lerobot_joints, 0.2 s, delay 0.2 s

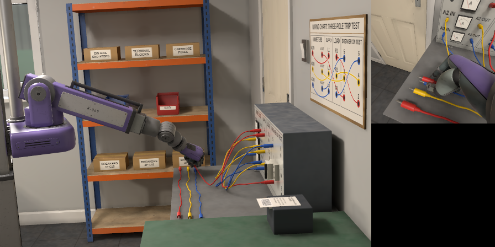R joints 11 67 23 36 -30 -4, 644 -23 830, 15 48 -87, 93 -36 -4, 0, tips 16 36 122, 16 60 122, 7 33 75, -8 29 69, -17 31 61. Torso joints 697. Base. Camera -71 -1974 1391, 32 93 -18, 94 -34 -5
{"j1.pos": 11.3, "j2.pos": 67.1, "j3.pos": 23.3, "j4.pos": 35.5, "j5.pos": -30.3, "j6.pos": -4.4, "grip.pos": 0, "thumb_x.pos": 15.6, "thumb_y.pos": 36.1, "thumb_z.pos": 122.0, "index_x.pos": 16.5, "index_y.pos": 59.7, "index_z.pos": 121.8, "middle_x.pos": 6.8, "middle_y.pos": 33.1, "middle_z.pos": 75.3, "ring_x.pos": -8.2, "ring_y.pos": 29.3, "ring_z.pos": 68.7, "little_x.pos": -17.2, "little_y.pos": 31.0, "little_z.pos": 60.9, "t1.pos": 696.6, "forward.pos": 0.0, "left.pos": 0.0, "turn_left.pos": 0.0}

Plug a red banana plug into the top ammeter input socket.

{"j1.pos": 6.2, "j2.pos": 73.2, "j3.pos": 21.4, "j4.pos": 2.1, "j5.pos": -30.1, "j6.pos": 44.8, "grip.pos": 0, "thumb_x.pos": 16.6, "thumb_y.pos": 45.6, "thumb_z.pos": 118.5, "index_x.pos": 17.5, "index_y.pos": 50.8, "index_z.pos": 119.3, "middle_x.pos": 7.2, "middle_y.pos": 32.9, "middle_z.pos": 71.8, "ring_x.pos": -8.1, "ring_y.pos": 29.3, "ring_z.pos": 65.3, "little_x.pos": -16.2, "little_y.pos": 31.0, "little_z.pos": 58.9, "t1.pos": 696.7, "forward.pos": 0.0, "left.pos": 0.0, "turn_left.pos": 0.0}
